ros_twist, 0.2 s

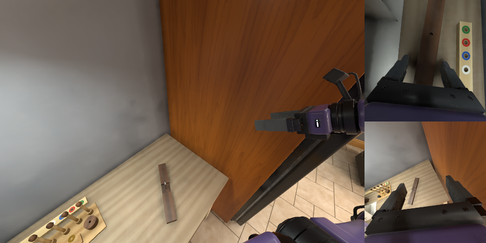R 323 -361 1337, 76 31 -57, 28 -95 -15, 94. L 225 705 849, -22 52 -83, 92 39 0, 76. Base. Camera 131 -27 1565, 74 -24 -63, -31 -95 0

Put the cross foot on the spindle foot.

right_twist: {linear: {x: 0.000, y: 0.000, z: 0.000}, angular: {x: 0.00, y: 0.00, z: 0.00}}
right_gripper: {position: 0.094}
left_twist: {linear: {x: 0.001, y: 0.002, z: -0.001}, angular: {x: 0.01, y: 0.02, z: -0.02}}
left_gripper: {position: 0.076}
cmd_vel: {linear: {x: 0.000, y: 0.000}, angular: {z: 0.00}}
